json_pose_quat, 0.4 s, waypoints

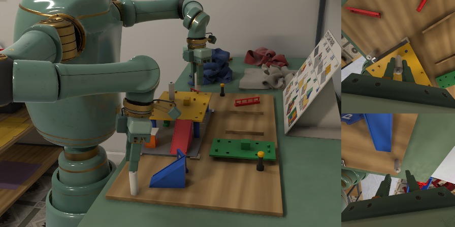R 301 -395 903, -18 -8 -98, 40 -92 0, 40. L 415 129 937, 0 0 -100, 65 -76 0, 19. Base. Camera 523 -1142 1338, -15 91 -38, 99 14 -4
{"right": {"position": [0.301, -0.395, 0.903], "rotation": [0.022, 0.974, 0.205, -0.096], "gripper": 0.040}, "left": {"position": [0.415, 0.129, 0.937], "rotation": [0.001, 0.938, 0.345, -0.001], "gripper": 0.019}, "base": [0.000, 0.000, 0.000]}

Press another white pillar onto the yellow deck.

{"right": {"position": [0.300, -0.395, 0.873], "rotation": [0.021, 0.973, 0.209, -0.097]}, "left": {"position": [0.415, 0.130, 0.928], "gripper": 0.000}}
